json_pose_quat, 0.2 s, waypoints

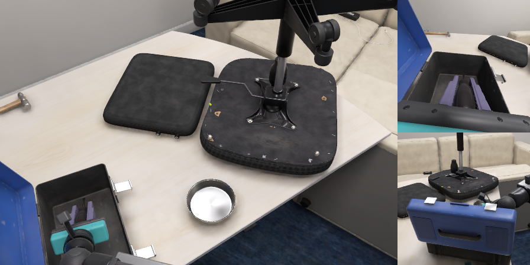R 887 417 117, 82 -23 -53, -27 -96 0, 32. Camera 239 413 1070, 56 -33 -76, -54 -84 -3
{"arm": {"position": [0.887, 0.417, 0.117], "rotation": [0.065, 0.866, -0.122, 0.481], "gripper": 0.032}}

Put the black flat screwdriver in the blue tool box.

{"arm": {"position": [0.902, 0.413, 0.075], "rotation": [0.070, 0.850, -0.120, 0.509], "gripper": 0.000}}
